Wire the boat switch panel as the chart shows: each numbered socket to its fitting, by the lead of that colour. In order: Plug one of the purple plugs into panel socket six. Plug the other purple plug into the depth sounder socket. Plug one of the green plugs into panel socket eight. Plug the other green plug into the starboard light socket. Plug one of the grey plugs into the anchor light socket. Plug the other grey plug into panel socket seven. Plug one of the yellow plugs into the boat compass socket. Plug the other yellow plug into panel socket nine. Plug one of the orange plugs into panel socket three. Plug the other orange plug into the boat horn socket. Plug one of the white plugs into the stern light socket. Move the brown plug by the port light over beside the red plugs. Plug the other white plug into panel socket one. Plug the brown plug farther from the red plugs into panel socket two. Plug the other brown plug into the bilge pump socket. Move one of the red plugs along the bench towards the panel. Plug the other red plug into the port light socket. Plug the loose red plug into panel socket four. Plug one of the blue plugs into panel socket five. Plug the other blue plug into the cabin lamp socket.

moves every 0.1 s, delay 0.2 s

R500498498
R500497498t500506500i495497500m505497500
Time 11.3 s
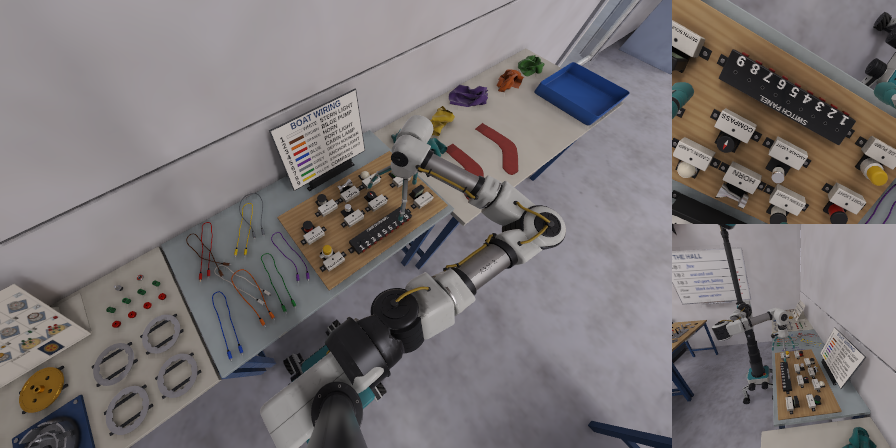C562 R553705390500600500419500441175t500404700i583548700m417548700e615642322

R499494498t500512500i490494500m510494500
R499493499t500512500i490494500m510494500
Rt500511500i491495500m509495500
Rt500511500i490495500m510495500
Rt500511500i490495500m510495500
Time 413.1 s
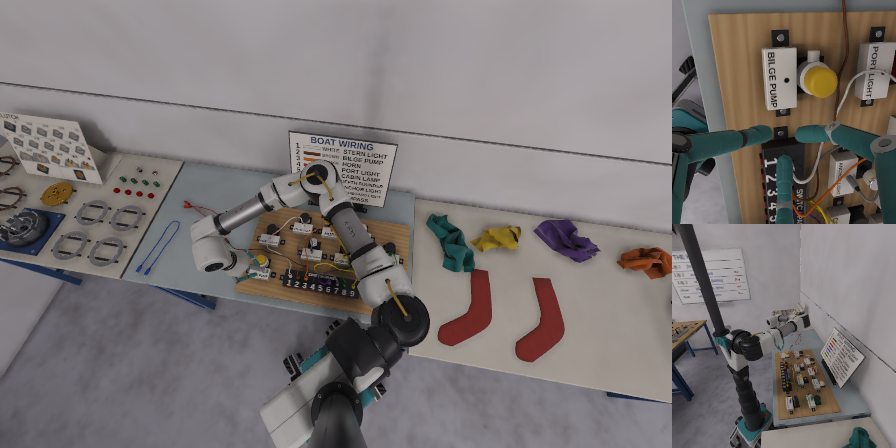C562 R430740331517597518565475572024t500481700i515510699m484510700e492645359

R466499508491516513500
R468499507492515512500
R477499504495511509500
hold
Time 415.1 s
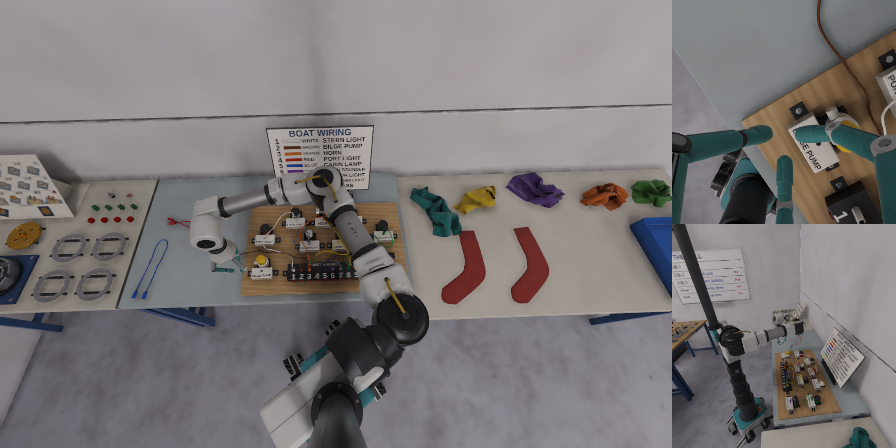C562 R408741333497600499585503552024t500481700i515510699m484510700e492653361

B509572423
B509572423
B508570425
B508567428
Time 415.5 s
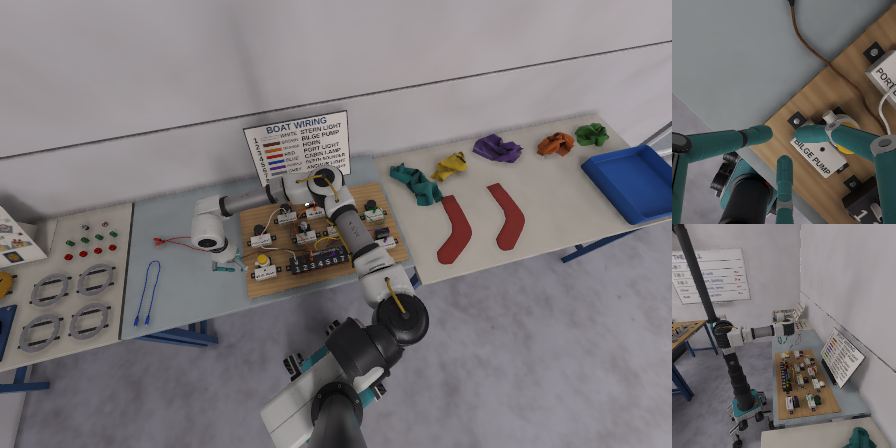C562 R409741333497600499585503552024t500481700i515510699m484510700e494653362

B507563432
B506558438
B505551446
B504543454
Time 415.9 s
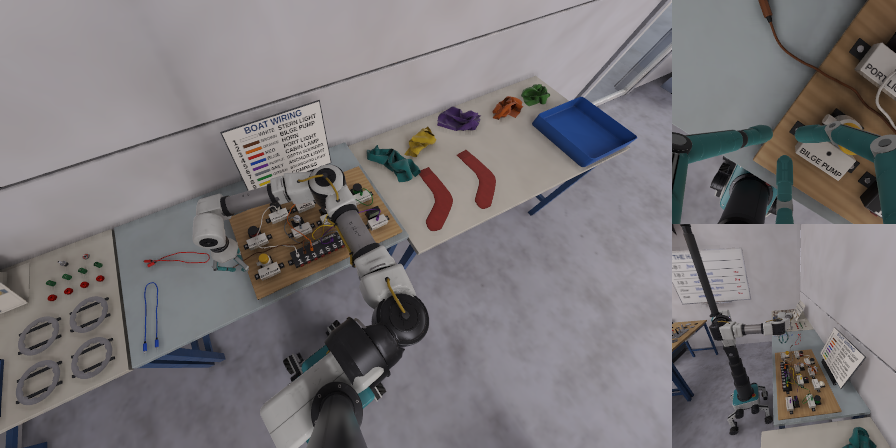C562 R410741334497600499585503552024t500481700i515510699m484510700e496653362

B503535463
B502526473
B501516483
hold
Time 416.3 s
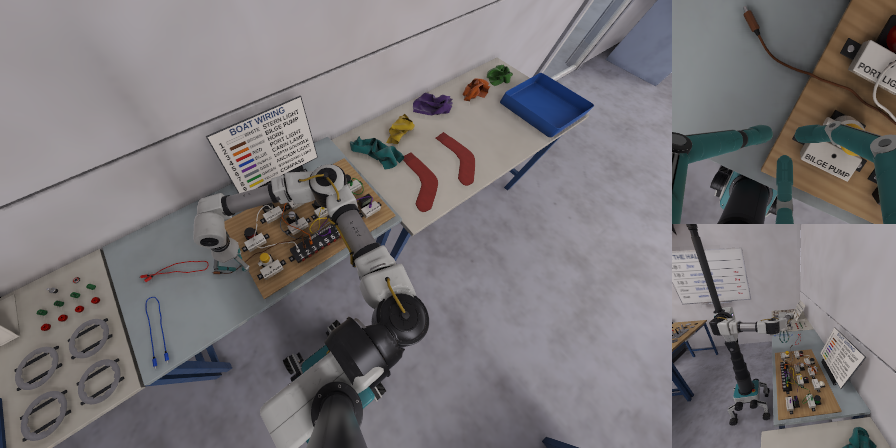C562 R412741335497600499585503552024t500481700i515510699m484510700e498653363

hold
hold
hold
hold
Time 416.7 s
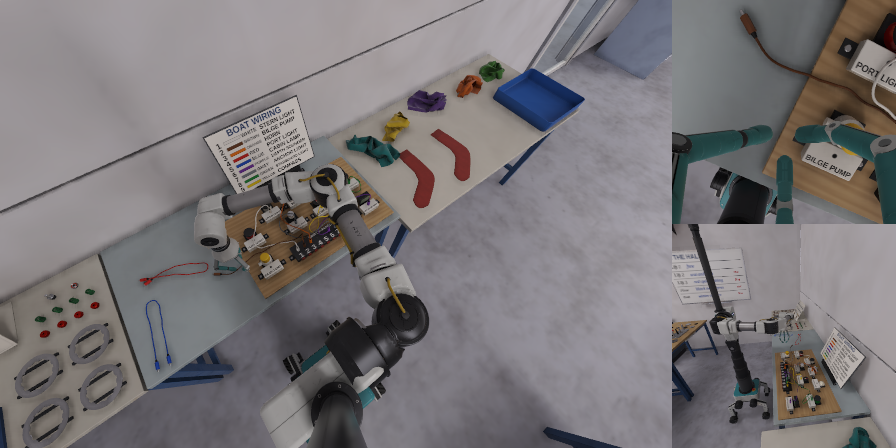C562 R412741335497600499585503552024t500481700i515510699m484510700e498653363

hold
R487499499498505504500
R475499500495510509500
R466500502494514513500
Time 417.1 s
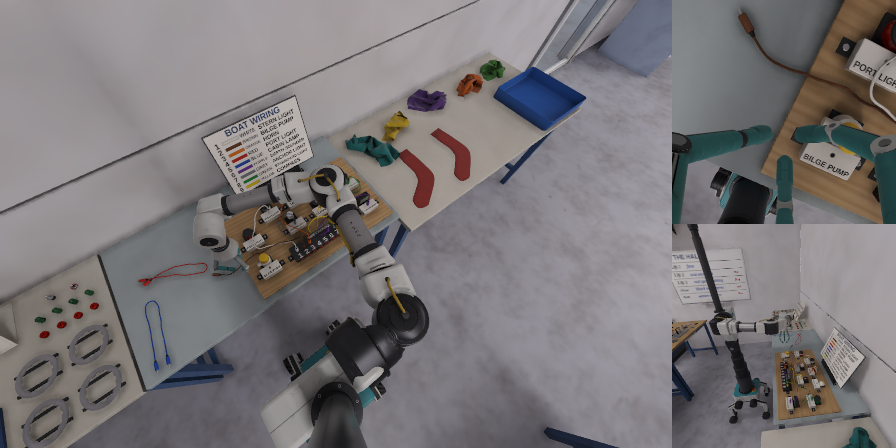C562 R410741334497600498585503552024t500481700i515510699m484510700e496653361

R464501502494515514500
R464505502494515515500
R466511501495516516500
R472520501495516516500
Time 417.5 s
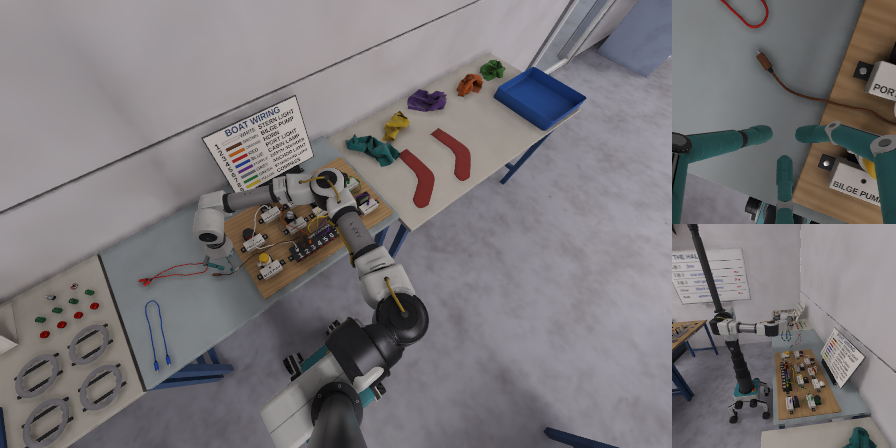C562 R399741334483598493591518537024t500481700i515510699m484510700e496657361

R480528500496516516500
R488535499497515516500
R494538499498514516500
R498535498499511513500
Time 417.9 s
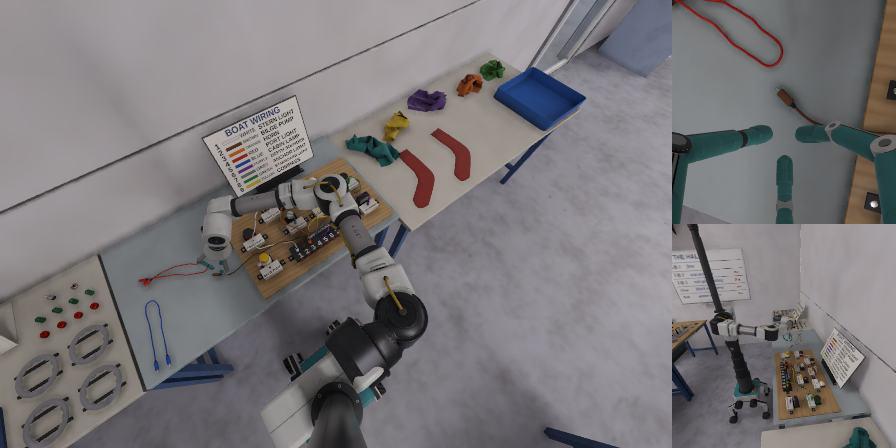C562 R388748335464593493591537519024t500481700i515510699m484510700e499664361

R500528498499508509500
R500517498
hold
hold
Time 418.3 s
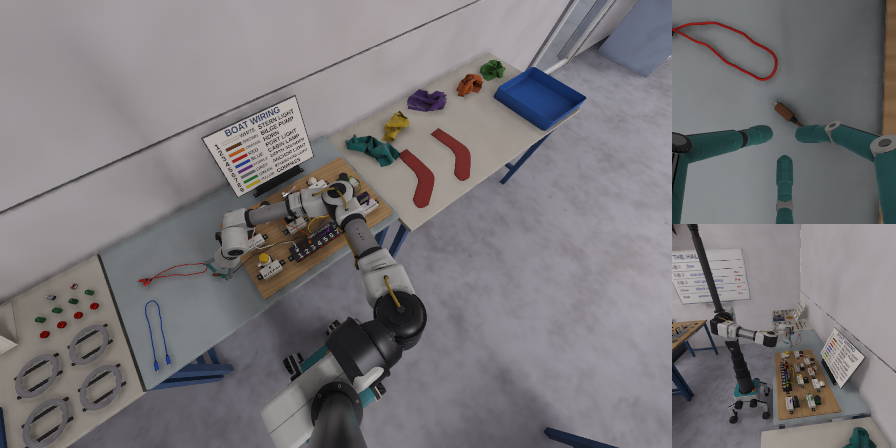C562 R386759335451587496587549507024t500481700i515510699m484510700e504673362

hold
hold
R494509499500502507500
R489519501500504515500
R486529501500505521500
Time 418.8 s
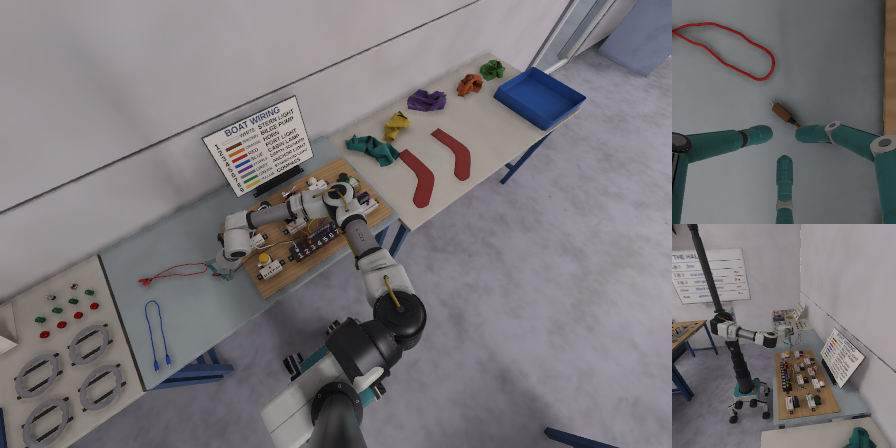C562 R386761335450587497586550506024t500481700i515510699m484510700e505674362

R486531501500505521500
R489529500500504515500e509531491
R492525499500502508500
R495516498
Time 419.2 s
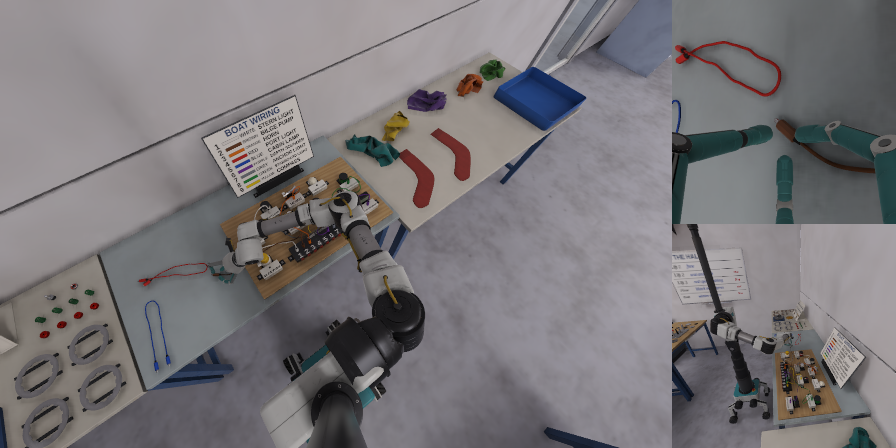C562 R381768336434576499576566502024t500481700i515510699m484510700e509684360

hold
Ri501501501m499501500
hold
Rm498503501
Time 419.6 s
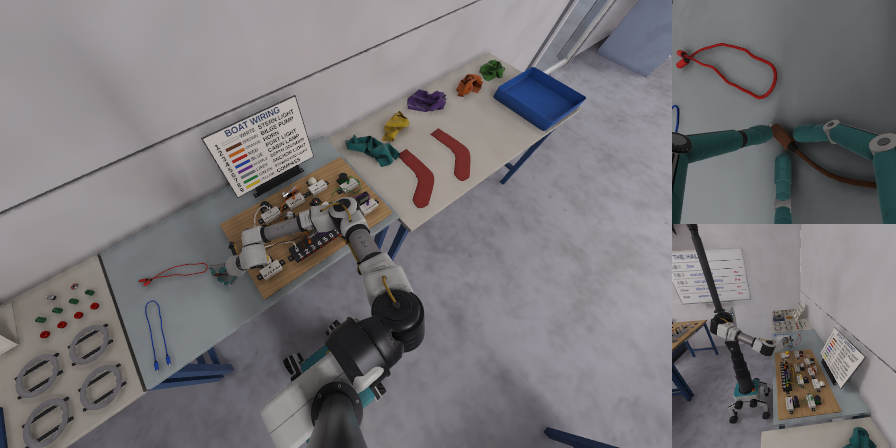C562 R378774336429571500571571500022t500481700i515508699m485507699e509689358

Ri502503501m498504501
Rt500506500i487495498m513495498
hold
Ri489496498m511496498
Ri493498498m507499499
Rt500501499i493499498
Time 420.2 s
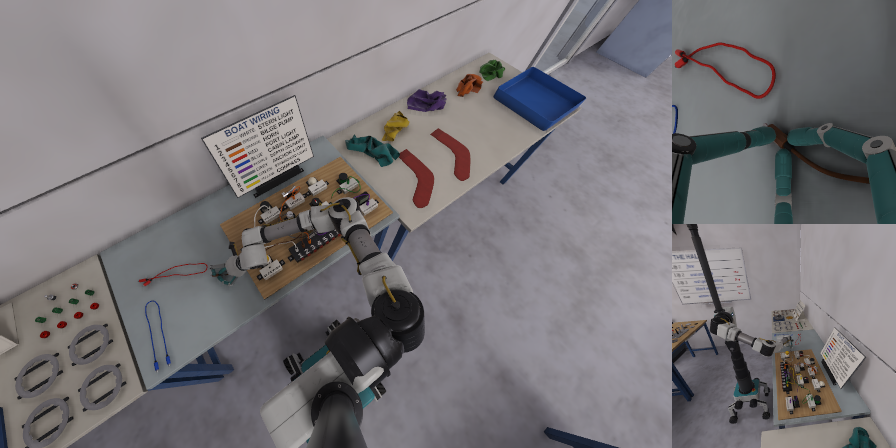C562 R378775336429571500571571500008t500486700i508504698m492504698e509690358

Rt500502499m507499498
hold
hold
hold
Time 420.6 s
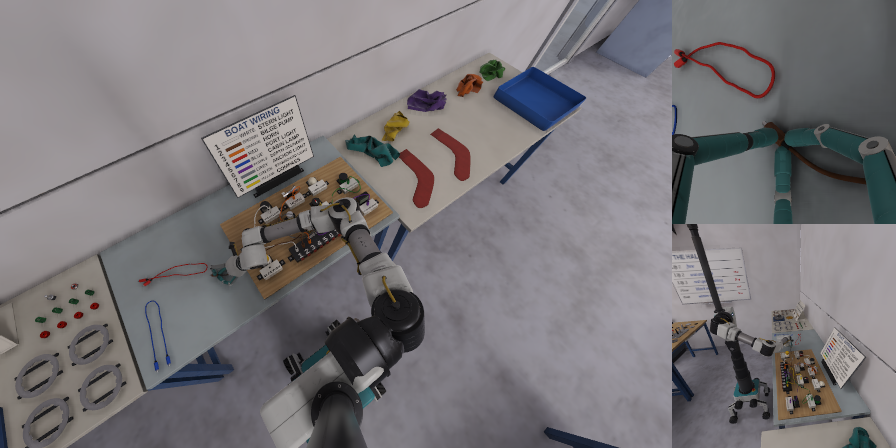C562 R378775336429571500571571500007t500487699i508503699m492503699e509690358

hold
hold
hold
R500499499
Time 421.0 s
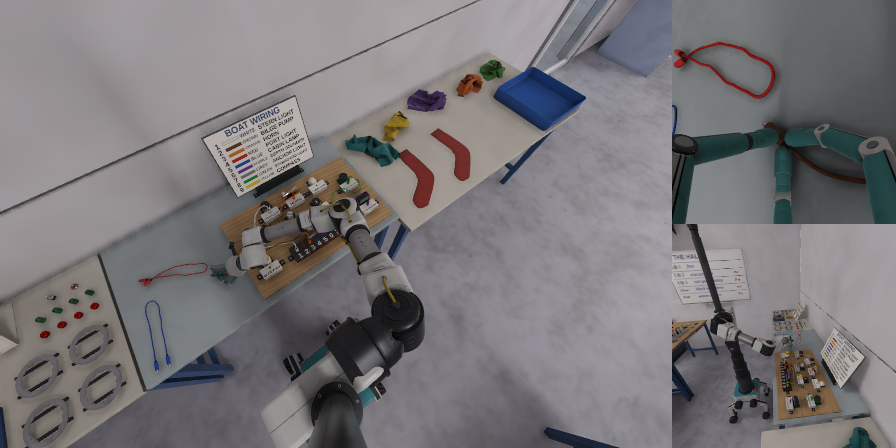C562 R378775336429571500571571500007t500487699i508503699m492503699e509690358

R500498499
R500497499
R500494498
R500490498
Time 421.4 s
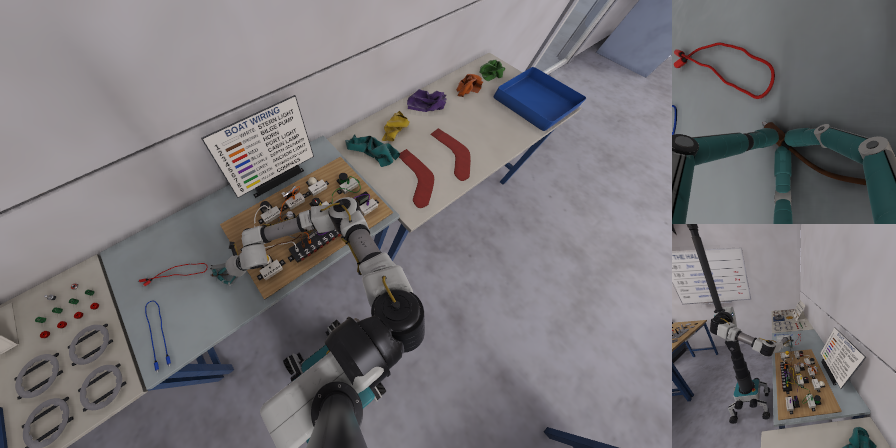C562 R379775337429571500571571500007t500487699i508503699m492503699e509690358

R500486498
R500488498
hold
hold
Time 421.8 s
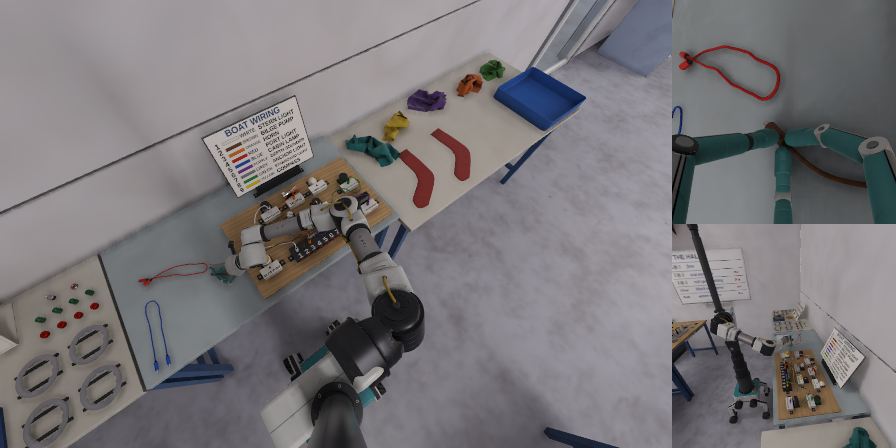C562 R379772337429571500571571500007t500488699i508503699m492503699e510689359

hold
R500488499500499499500
R499475499500498498500
R498460500500495493500
R498452499501492488500
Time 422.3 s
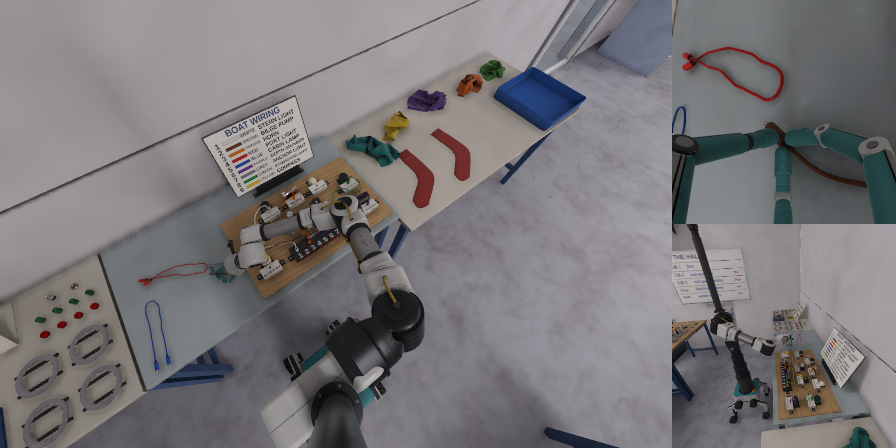C562 R379771336429571500571571500007t500488699i508503699m492503699e510687359

R497446499501489485500
R496444499502487483500e476456503
R497443499502487482500e475456500
R498442499503487482500
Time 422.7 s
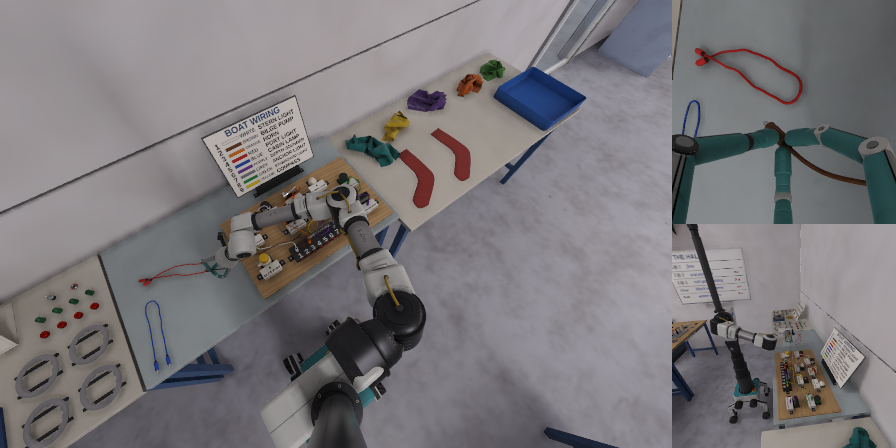C562 R379756337438578496578562507007t500488699i508503699m492503699e506676362

R500443499503487482500
R503443499504487482500
R509445499505487482500
R516448500506487483500
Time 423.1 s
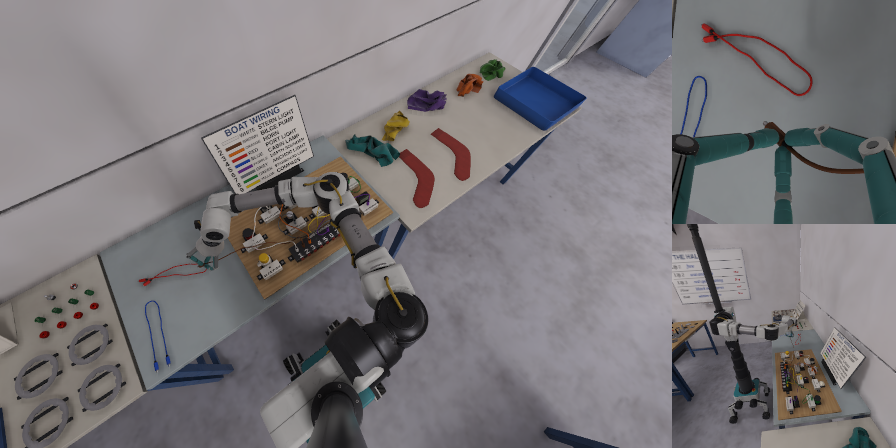C562 R379738337456589490587545521007t500488699i508503699m492503699e497660361

R525455502506487483500
R534463503507487483500
R541476505508487483500
R546487505508487484500
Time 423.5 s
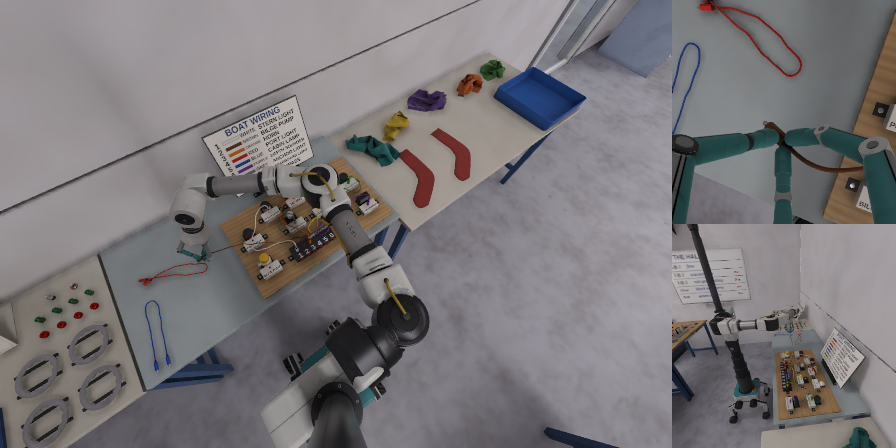C562 R386721337476597491589525537007t500488699i508503699m492503699e491648358

R549497505509487484500
R550501505509487484500
R547502504510488485500
R541502503509489487500
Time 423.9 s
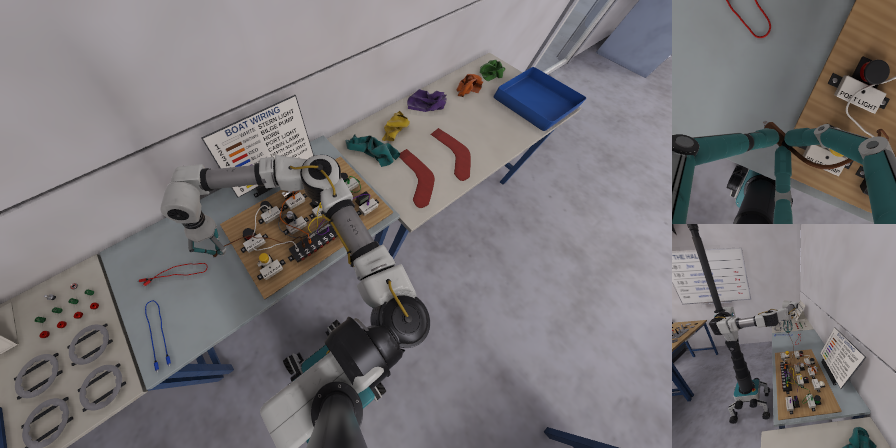C562 R402715340496600498585505552007t500488699i508503699m492503699e492640358

R527502502506493491500
R514501501
R504500499501499498500
hold
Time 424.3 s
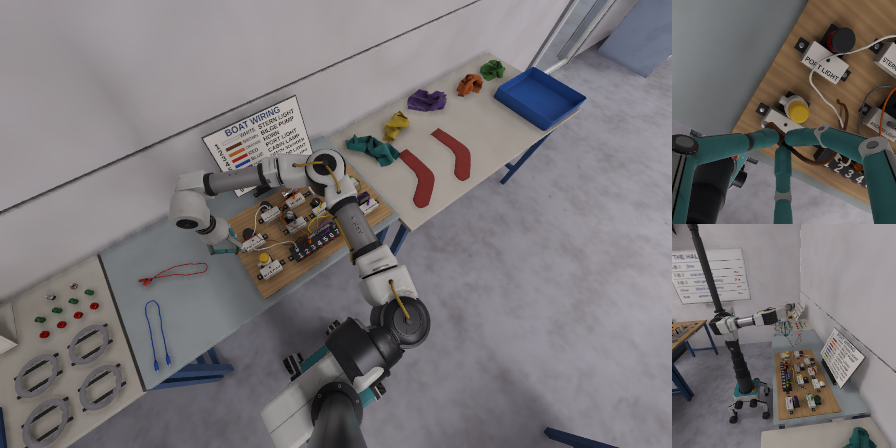C562 R416716342509599508578488561007t500488699i508503699m492503699e495636359

hold
hold
hold
B500499501
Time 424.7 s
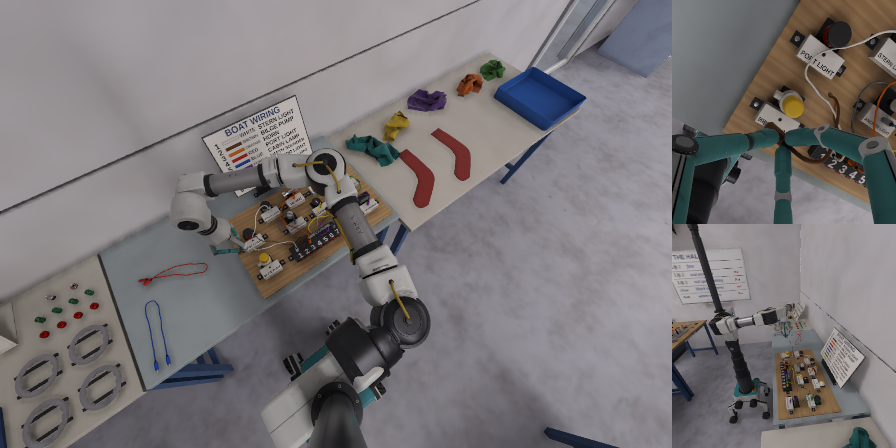C562 R418716343512599510577485563007t500488699i508503699m492503699e495636359

B499494510
B499486527
B498477545
B498471558
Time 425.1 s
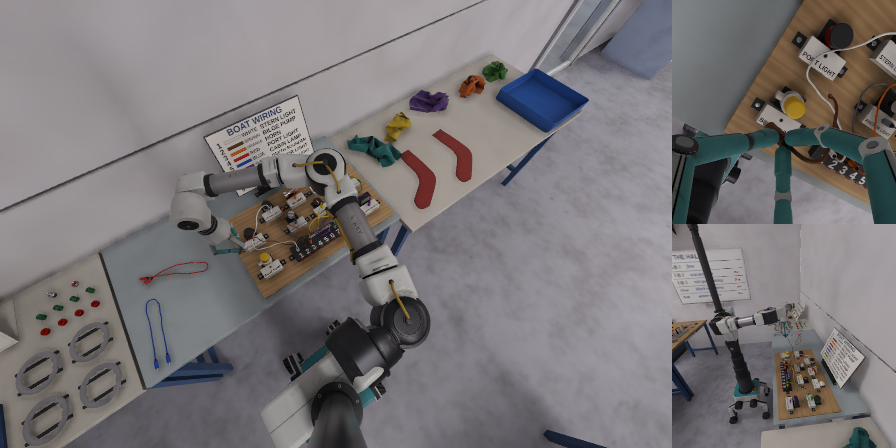C562 R418716343512599510577485562007t500488699i508503699m492503699e496636360

B498468564
B498469563
B498473554
B498481539
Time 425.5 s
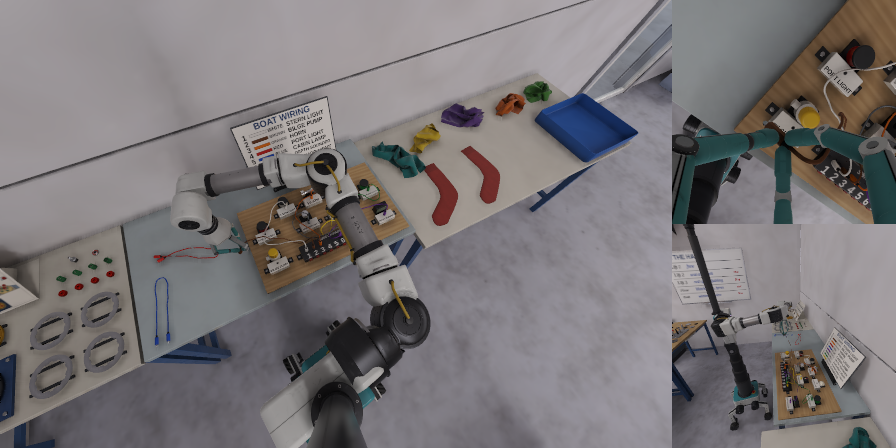C562 R419716343512599509577485562007t500488699i508503699m492503699e498636359

B499491520
hold
hold
hold
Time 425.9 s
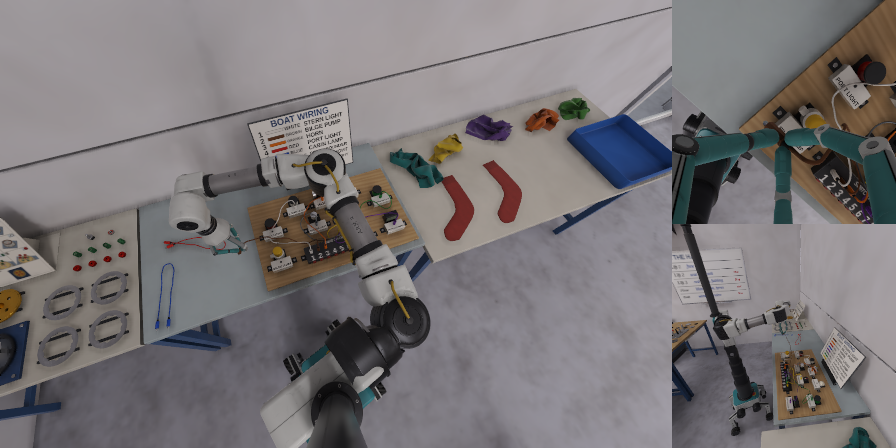C562 R417716342511599509577485562007t500488699i508503699m492503699e492636357

hold
hold
R515500502503497497500 B500500500
R528501504506493494500
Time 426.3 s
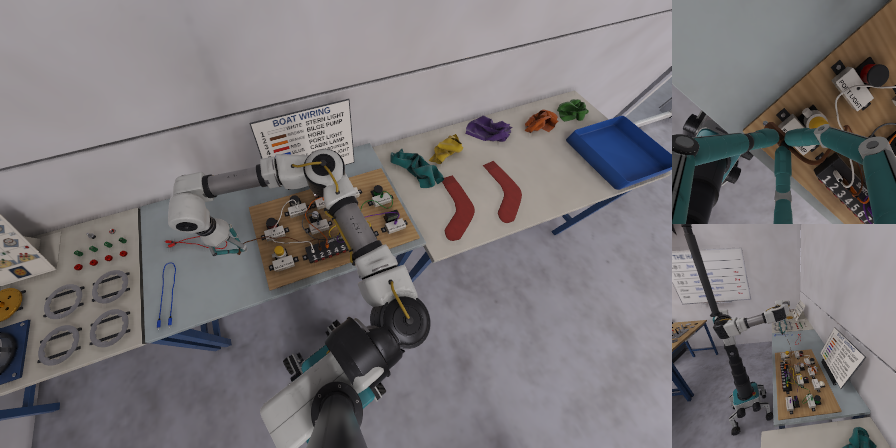C562 R418716342512599510577485562007t500488699i508503699m492503699e495636359

R542503505509490490500
R549505506511488488500
R551513506512487487500
R548523506513486488500
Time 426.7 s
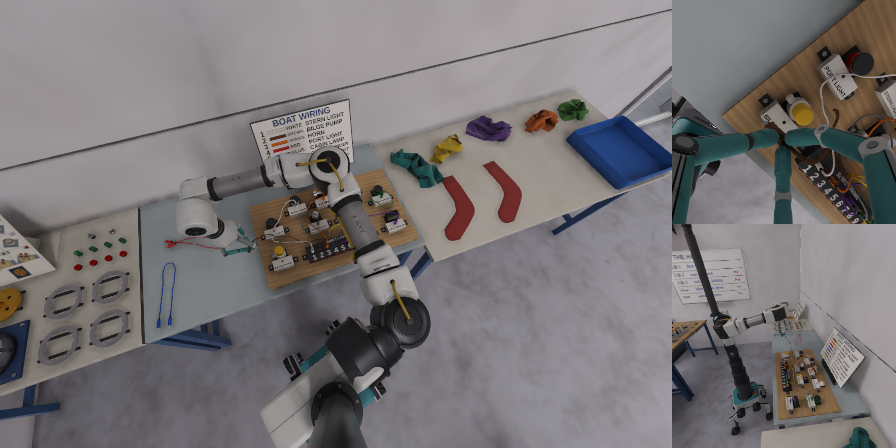C562 R428717345518597518570475567007t500488699i508503699m492503699e498634360

R537536503513486488500
R526546501514487489500
R514554498514487489500
R506557496515487490500
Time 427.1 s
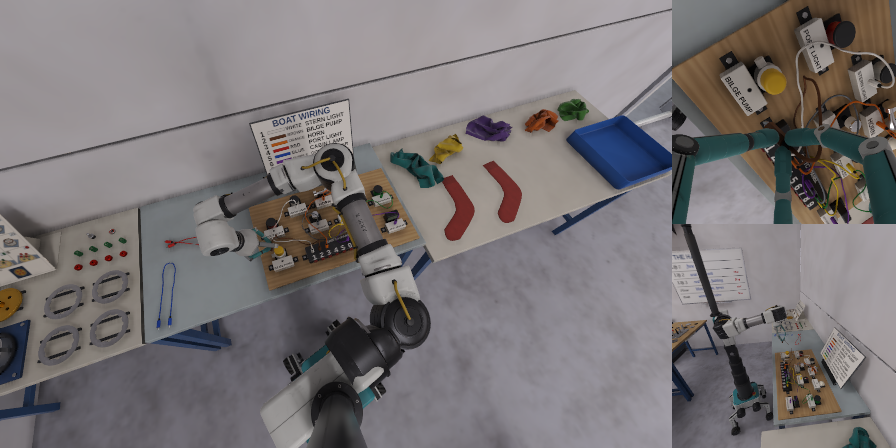C562 R443725348526590535554456572007t500488699i508503699m492503699e500633361

R502555495514487491500
R501551495513488493500
R500542496510491495500
R500533497507494497500
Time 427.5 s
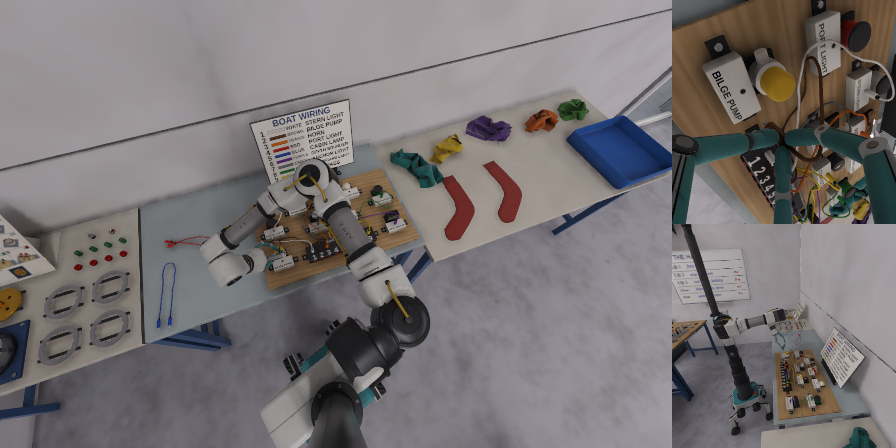C562 R446744349529579554537439570007t500488699i508503699m492503699e489641357

R500519498
hold
hold
hold
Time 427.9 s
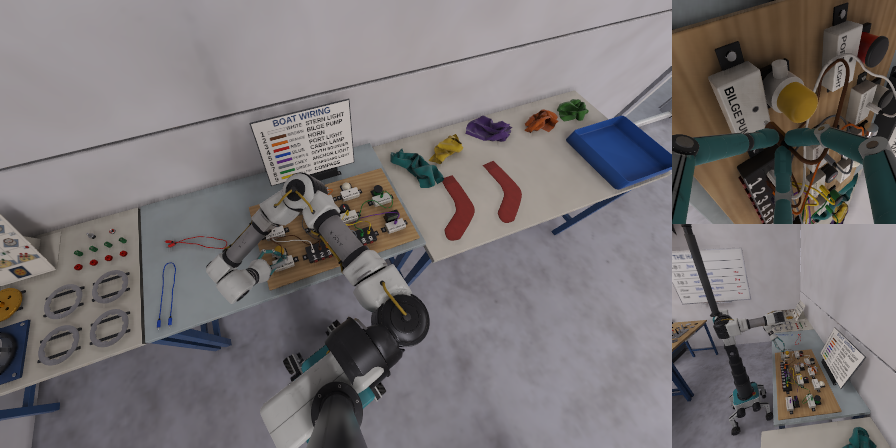C562 R447754349528573562530432567007t500488699i508503699m492503699e481650353

R497503497499500500500
R494507496498500499500
R494509496
R496508497
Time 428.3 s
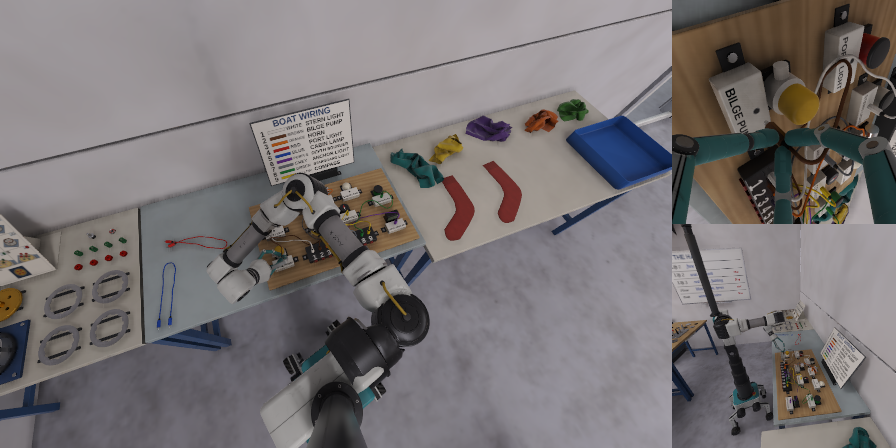C562 R446755349528574561530433567007t500488699i508503699m492503699e480650353

R499506498
R500505498
R500505498
R499506498
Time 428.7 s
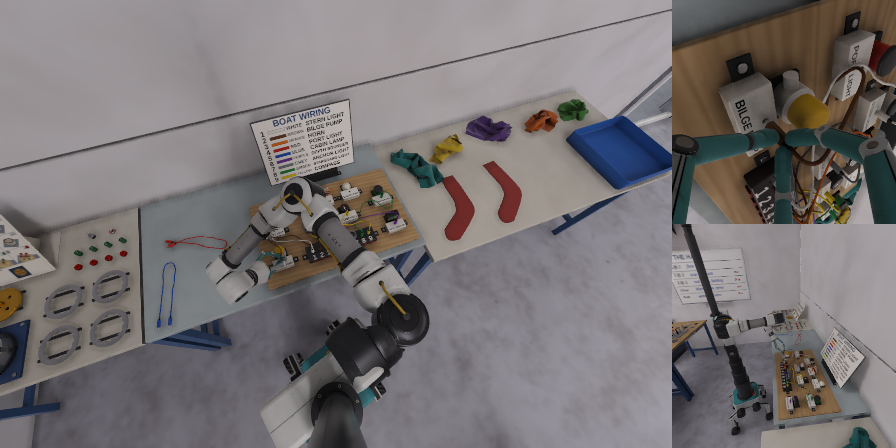C562 R445758348529574560529433568007t500488699i508504699m492504699e479653352

R500505498
Rt500499501
Ri494495498m507495498
R500502498m507495497
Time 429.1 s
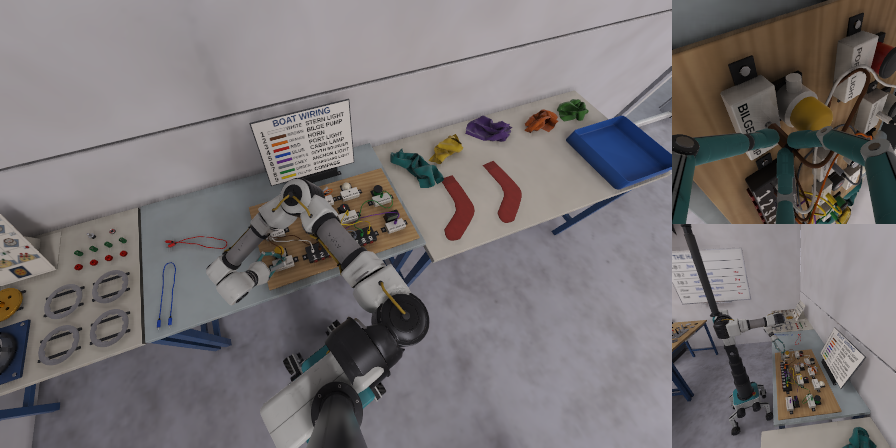C562 R445759348529574561529433568008t500488699i507506699m492506699e479654352

hold
hold
R499504497
R498507496
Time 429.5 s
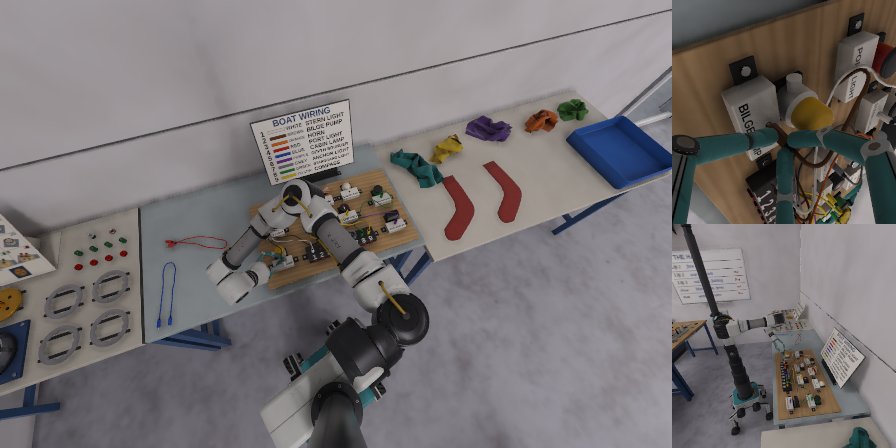C562 R445759348529574561529433568009t500487700i508506699m492506699e478654351

R498510495
R498512495
R499514495
R499515496
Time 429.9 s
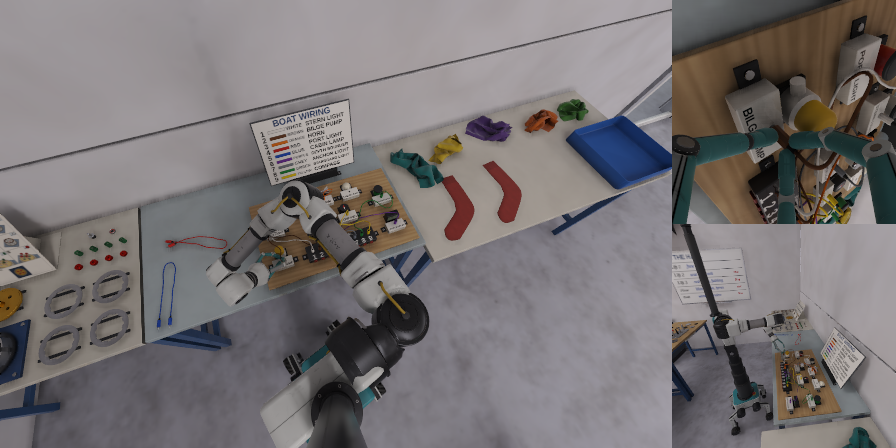C562 R444760348529574561529433568011t500487700i507509699m492508699e477655351

R500512497i494491498m507491497
Ri494490498m508490497
hold
hold
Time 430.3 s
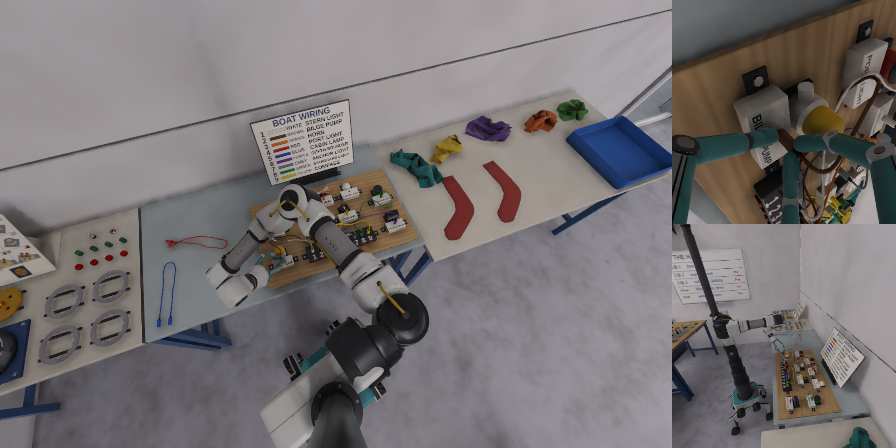C562 R443762347529573562529432567016t500487700i507513699m491513699e476657351

R504501503i497494499m504494499
R506494505i500499500m500499500
R506493506t500499500i501500500m499500500
Rt500498500i501503500m498503500
R502496501t500497500i501503500m497503500
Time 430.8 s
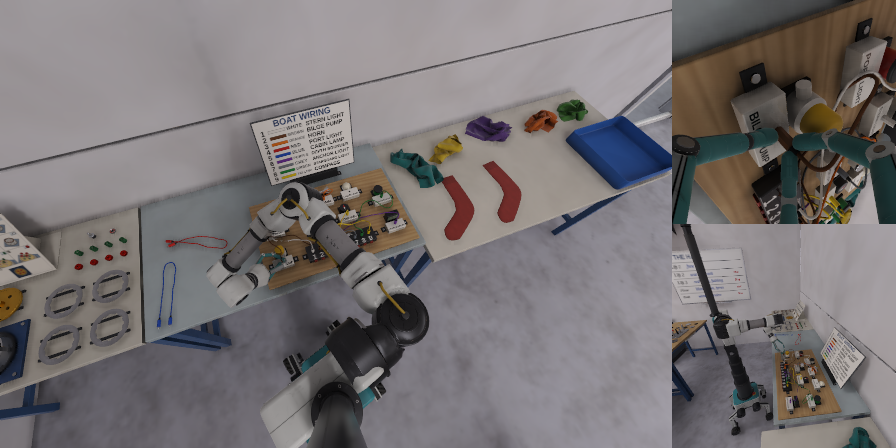C562 R445761348529574561529433568014t500487700i508511699m491511699e477656351

R500497498t500495500i503502500m496502500
Ri503501500m498501500
Ri504499500m498498500
R498496495i504496501m498496501
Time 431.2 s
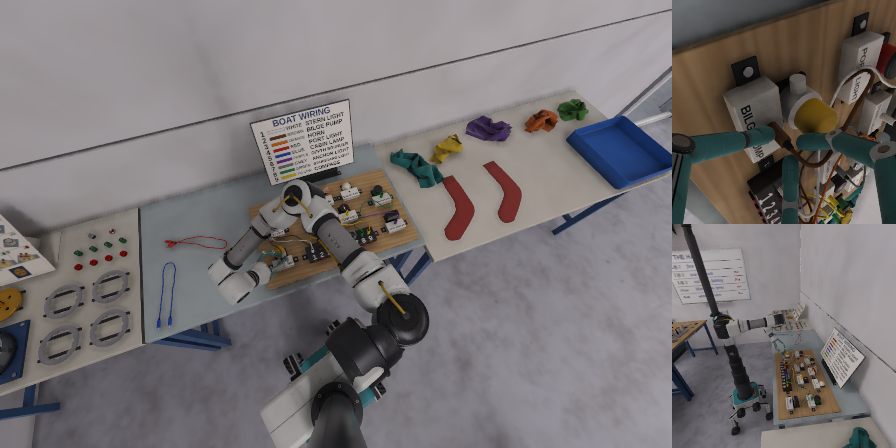C562 R445761348529574560529433568023t500483700i510515699m487514699e479654351

R497492492
R495487489i502497500m499497500
R494485488i501498500m499498500
R496488490
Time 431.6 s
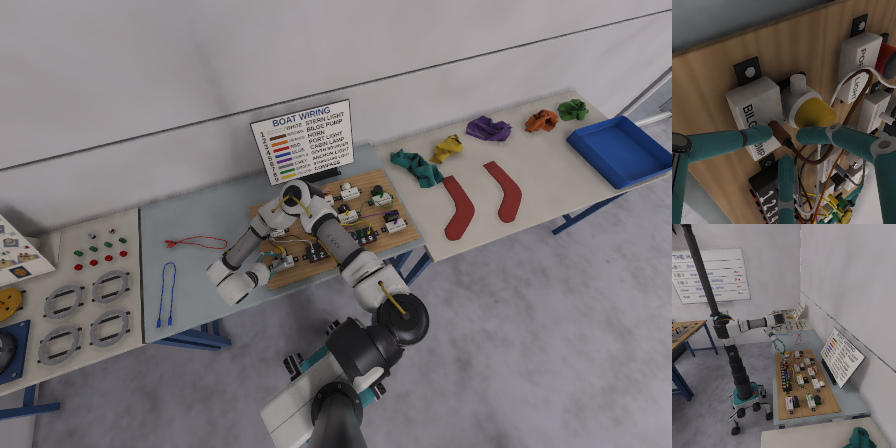C562 R445759347529574560529433568024t500481700i515511700m485511700e478654351

Ri501499500
hold
hold
R499488499
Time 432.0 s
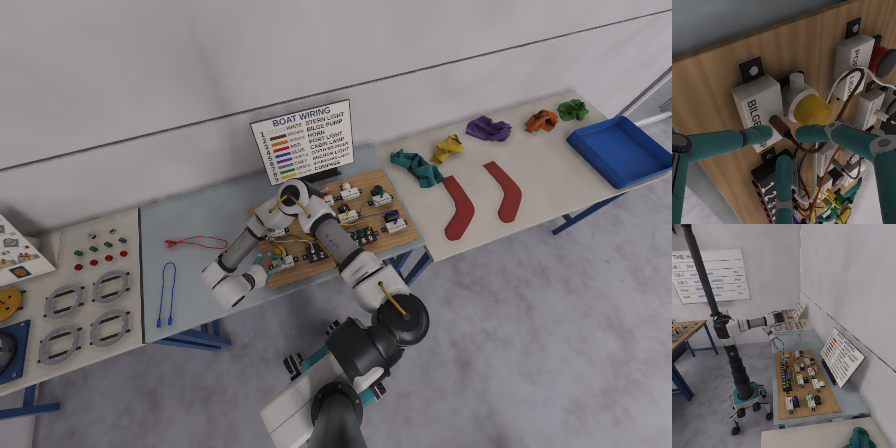C562 R443756344529574560529433568024t500481700i516509700m484509699e477652350

R499476500
R497464505500501500500
R496461512499504501500
R494467519497509503500
R492476524495515506500
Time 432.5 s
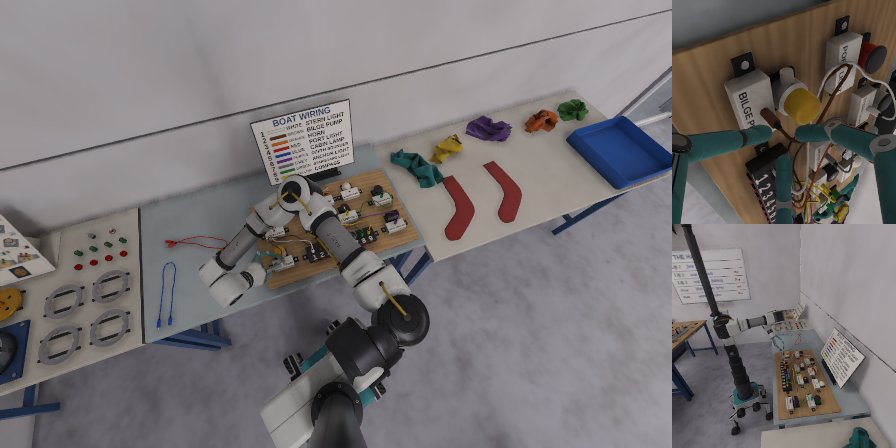C562 R443751344529574560529433568024t500481700i516509700m484509699e478648351

R491487528494519507500
R489492532494520508500
R489496535494520508500
R488497536494520508500
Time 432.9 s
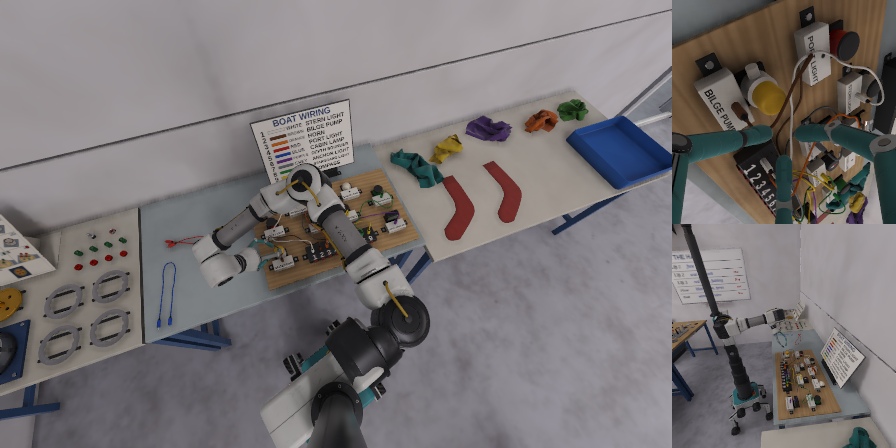C562 R441741352533579552543439566024t500481700i516509700m484509699e485643355

R488498537493520508500
R489498536493520508500
R489498536494520508500
R490499535494520508500
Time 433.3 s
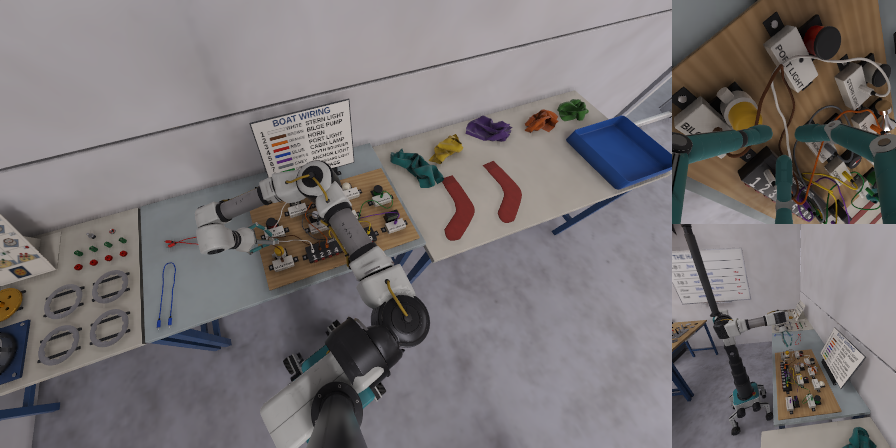C562 R437741363536585537563448558024t500481700i516509700m484509699e490645358

R490502532494520509500
R492508529494519508500
R493522524496515507500
R494536520497510504500
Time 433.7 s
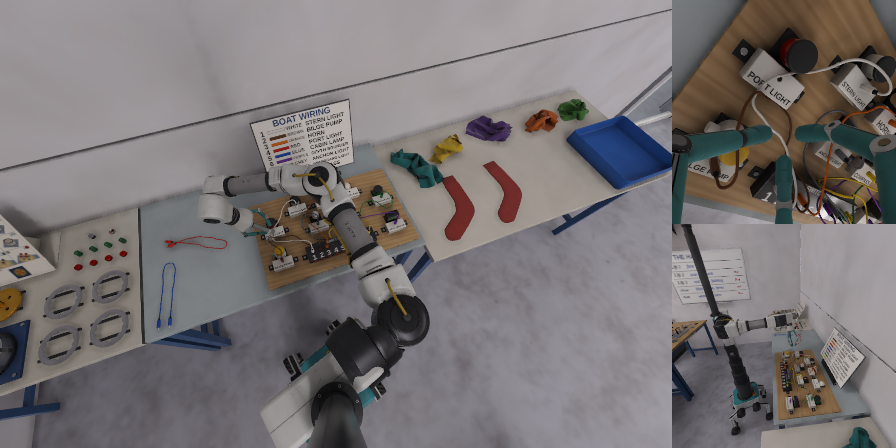C562 R433741374535591521580459544024t500481700i516509700m484509699e493649360

R495544512
R497545505500502501500
R499538500
R501529499
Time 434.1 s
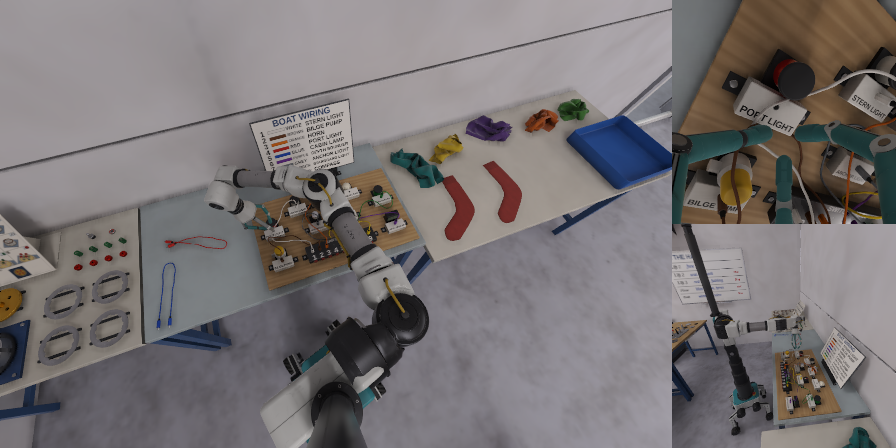C562 R431752381532594511588466534024t500481700i516509700m484509699e492657359

R505516501
R509507503
R514501504
R517499505
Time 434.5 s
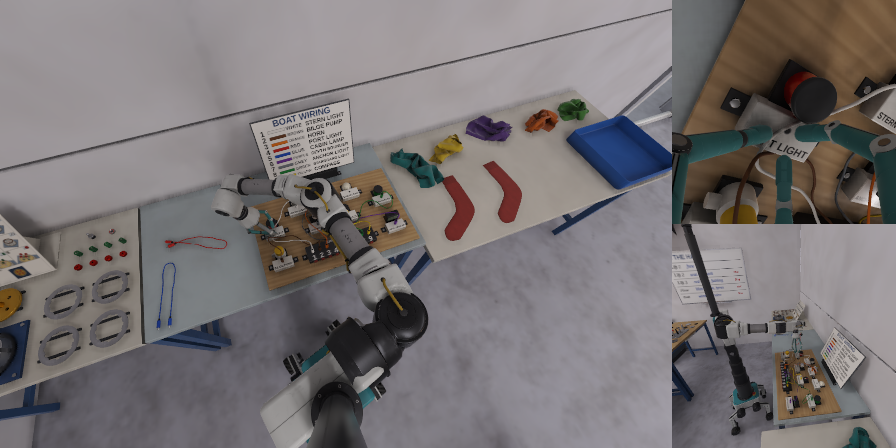C562 R431763382532594512588466533024t500481700i516509700m484509699e490664357

R518499506
R517499506
R517499506t500500499
R517499506
